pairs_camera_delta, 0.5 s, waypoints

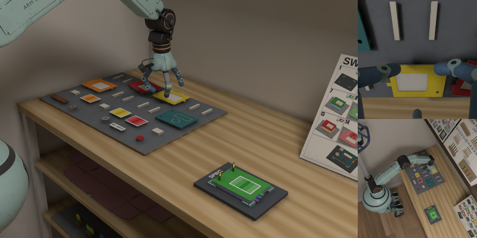R -52 -93 1384, 3 87 48, -29 -46 84, 91, tips 0 -36 137, 31 18 137, -77 44 143. Base. Camera 580, 2 -90 -44

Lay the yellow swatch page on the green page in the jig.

position x=-1 y=+28 z=+16 rotation rx=+0.1 ry=-0.2 rz=-0.7 grip=-1 thumb thumb_x=+0 thumb_y=+0 thumb_z=-1 index index_x=+0 index_y=+0 index_z=+0 middle middle_x=+0 middle_y=+0 middle_z=+0
